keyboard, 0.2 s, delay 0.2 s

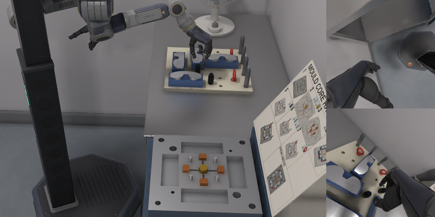R 166 972 1594, -2 99 -10, 100 2 -4, 21, tips 15 22 124, 15 72 125, 6 43 74, -10 41 66, -21 39 59. L -355 1024 1784, -67 73 -13, -65 -66 -37, 96, tips 15 12 123, 21 -106 124, 4 -106 125, -13 -107 122, -28 -104 102. Base. Camera 1087, 1 62 79, 100 -1 0

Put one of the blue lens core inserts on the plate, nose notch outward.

R> a6 f7 w36 i2 q1
